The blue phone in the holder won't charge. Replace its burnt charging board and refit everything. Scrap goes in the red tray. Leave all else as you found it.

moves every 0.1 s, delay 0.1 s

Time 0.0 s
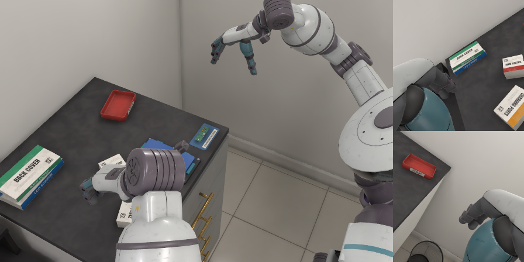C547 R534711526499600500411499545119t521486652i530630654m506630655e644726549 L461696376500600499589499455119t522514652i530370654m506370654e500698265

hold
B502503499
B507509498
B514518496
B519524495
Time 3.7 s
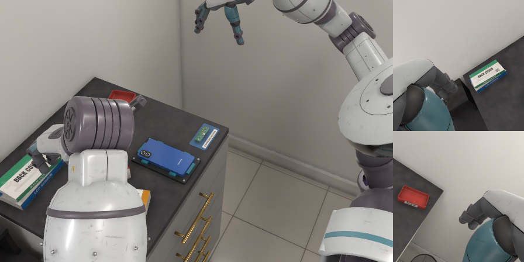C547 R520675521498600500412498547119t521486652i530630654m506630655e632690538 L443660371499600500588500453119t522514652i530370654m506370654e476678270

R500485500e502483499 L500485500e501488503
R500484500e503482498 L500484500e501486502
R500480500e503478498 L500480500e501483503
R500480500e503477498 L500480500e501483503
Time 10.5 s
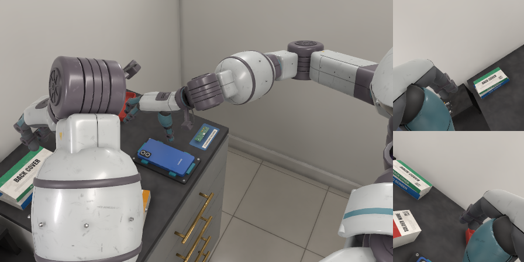C547 R470721460480597510411478540119t521486652i530630654m506630654e590701518 L443644372500600500588500453119t522514652i530370654m506370654e477664274

R511510490495508492500e489500495
R511508491495507493500e491500496
R510507493496507494500e493501496
R508504495497506495500e494499497
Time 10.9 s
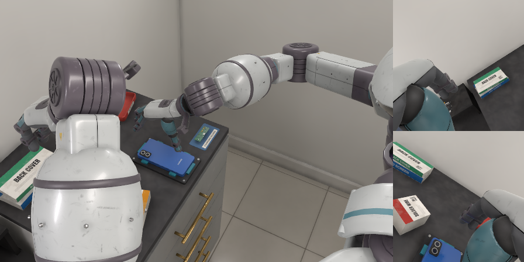C547 R475725456491599505415490552119t521486652i530630654m506630654e586701516 L443644372500600500588500452119t522514652i530370654m506370654e477664274

R507505495498504496500
R505504497499503497500
R503502498499502498500
hold
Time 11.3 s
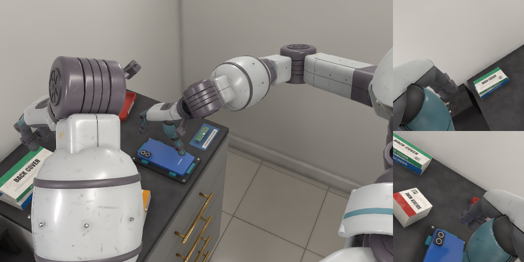C547 R477727455496600502417495556119t521486652i530630654m506630654e585702515 L443644372500600500588500453119t522514652i530370654m506370654e477664274

hold
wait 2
Ri498500500m500488500
Ri495500500m500459491
Ri493500499m501434465
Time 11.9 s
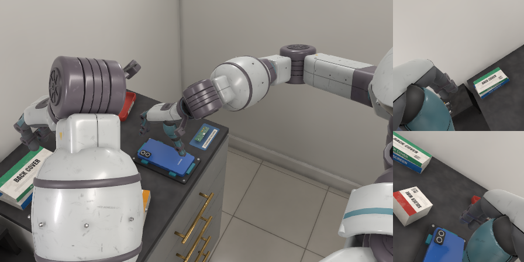C547 R478727454496600502417496556119t521486652i529630654m506627655e584702515 L443644372500600500588500453119t522514652i530370654m506370654e477664274

Ri494500499m502442445
Rm500470454
Rm500492476
Rm501498491
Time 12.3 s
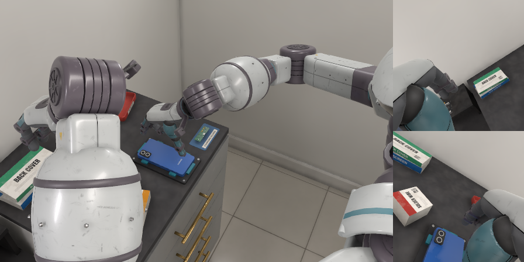C547 R478727454496600502417496556086t521486652i522629653m508556600e584702515 L443644372500600500588500453119t522514652i530370654m506370654e477664274

Rm501498495
hold
hold
hold
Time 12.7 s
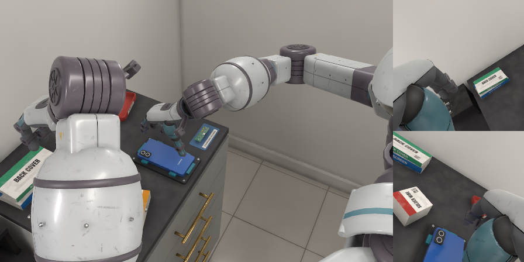C547 R478727455496600502417496556085t521486652i522629653m509554593e584702515 L443644372500600500588500453119t522514652i530370654m506370654e477664274

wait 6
L500501500499500500500
L500504503498501501500
L500510508497504502500
L500519515494508504500e499503502
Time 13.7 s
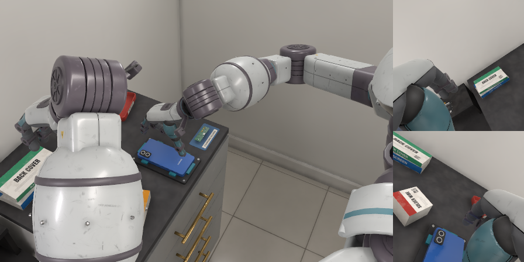C547 R478727454496600502417496556085t521486652i522629653m509554593e584702515 L443646373499600497587500450119t522514652i530370654m506370654e477665275

R500500500 L501528521492511505500e498503505
L502535525489514507500e497506508
L504543529487518508500e496509511
L508549533486522509500e497511510
